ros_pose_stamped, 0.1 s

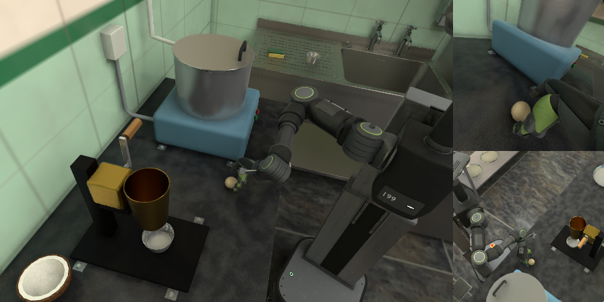R 233 -464 38, 25 -30 -92, -75 -66 0, 45, tips 16 9 113, 17 92 111, 6 50 71, -12 46 64, -26 44 58. Camera 817 -171 781, -63 -36 -69, -57 82 9
pose: {position: {x: 0.2328, y: -0.4640, z: 0.0378}, orientation: {x: 0.892, y: -0.406, z: 0.181, w: 0.083}}
gripper: {position: 0.0453}
thumb: {thumb_x: 0.0164, thumb_y: 0.0091, thumb_z: 0.1133}
index: {index_x: 0.0166, index_y: 0.0915, index_z: 0.1114}
middle: {middle_x: 0.0061, middle_y: 0.0496, middle_z: 0.0710}
ring: {ring_x: -0.0119, ring_y: 0.0462, ring_z: 0.0636}
little: {little_x: -0.0256, little_y: 0.0440, little_z: 0.0581}

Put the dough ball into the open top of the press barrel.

pose: {position: {x: 0.2373, y: -0.4683, z: 0.0171}, orientation: {x: 0.892, y: -0.405, z: 0.181, w: 0.083}}
gripper: {position: 0.0413}
thumb: {thumb_x: 0.0163, thumb_y: 0.0119, thumb_z: 0.1133}
index: {index_x: 0.0167, index_y: 0.0887, index_z: 0.1120}
middle: {middle_x: 0.0063, middle_y: 0.0502, middle_z: 0.0718}
ring: {ring_x: -0.0120, ring_y: 0.0462, ring_z: 0.0635}
little: {little_x: -0.0256, little_y: 0.0441, little_z: 0.0583}
